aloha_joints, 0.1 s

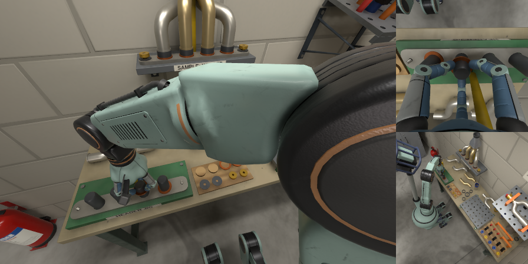R joints -46 8 99 -10 63 -10, 343 317 841, -1 2 -100, 49 87 1, 31, tips 0 -23 146, 21 11 146, -21 11 146. Torso joints 36. Base. Head -14 45. Camera 98 190 1281, 69 -18 -70, -25 -97 0
[-0.808, 0.143, 1.734, -0.177, 1.093, -0.181, 0.22, 0.000, -0.023, 0.146, 0.021, 0.011, 0.146, -0.021, 0.011, 0.146, 0.036, 0.000, 0.000, 0.000, -0.251, 0.779]

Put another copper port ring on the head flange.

[-0.798, 0.169, 1.775, -0.183, 1.025, -0.178, 0.12, 0.000, -0.017, 0.143, 0.011, 0.006, 0.142, -0.011, 0.007, 0.142, 0.036, 0.000, 0.000, 0.000, -0.251, 0.779]
